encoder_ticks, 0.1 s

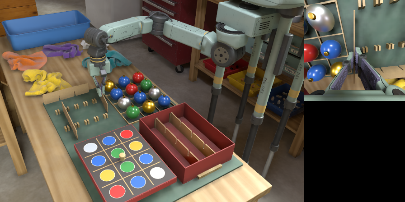R joints 73 95 -84 95 -85 95 -59, 710 -230 60, 0 -1 -100, 99 -14 0, 3. Torso joints 577. Base. Camera 1076 776 751, -43 -69 -58, -86 52 2
2876,3129,1088,3124,1082,3133,1372,3,577,0,0,2048

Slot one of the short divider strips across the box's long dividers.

2876,3129,1088,3123,1082,3133,1371,0,577,0,0,2048
